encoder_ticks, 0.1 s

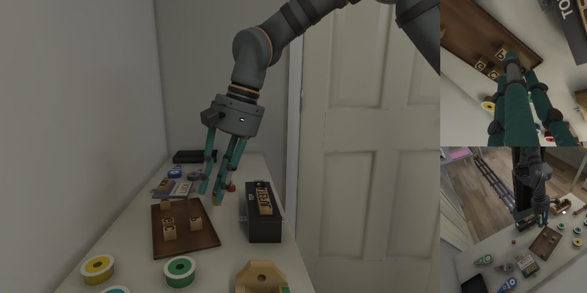R joints 50 -39 22 100 -1 48 37, 601 -166 97, 31 8 -95, -88 -36 -31, 30. Torso joints 664. Base. Camera 459 311 320, 24 -94 -25, -97 -24 -4
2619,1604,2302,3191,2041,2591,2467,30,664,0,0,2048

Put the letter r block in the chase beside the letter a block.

2596,1625,2270,3234,2001,2560,2613,24,664,0,0,2048
